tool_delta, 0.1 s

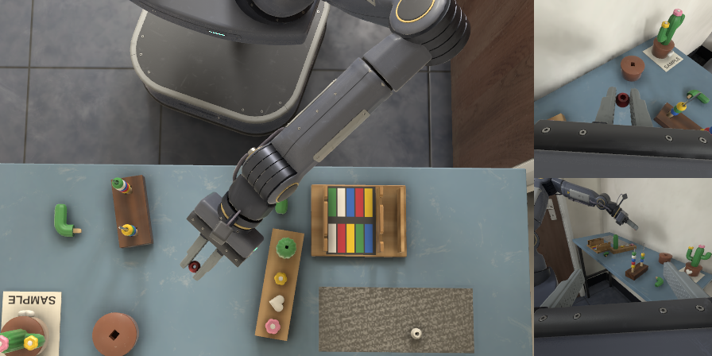R -517 1157 447, 76 11 -63, -63 -11 -77, 110. L -120 1231 20, -56 57 -60, -73 0 68, 18. Base. Camera 1434, 0 99 13, 100 0 0

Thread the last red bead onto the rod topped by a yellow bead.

R500500500500500500500 L513550512495500503496
